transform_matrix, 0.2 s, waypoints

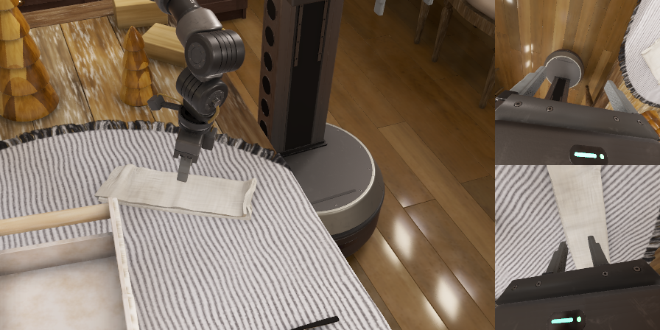R 493 -588 98, -10 -15 -98, -85 53 1, 39. L 449 -89 351, 0 0 -100, 0 -100 0, 110. Camera 1446 -900 1037, -66 31 -68, 40 92 3
right matrix: -0.521 -0.847 -0.101 0.493 -0.834 0.531 -0.148 -0.588 0.179 0.007 -0.984 0.098; gripper: 0.039
left matrix: 1.000 0.001 -0.002 0.449 0.001 -1.000 0.000 -0.089 -0.002 0.000 -1.000 0.351; gripper: 0.110

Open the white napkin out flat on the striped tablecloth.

right matrix: -0.524 -0.846 -0.101 0.493 -0.833 0.533 -0.147 -0.589 0.178 0.007 -0.984 0.098
left matrix: 1.000 0.001 -0.002 0.448 0.001 -1.000 0.000 -0.090 -0.002 0.000 -1.000 0.352
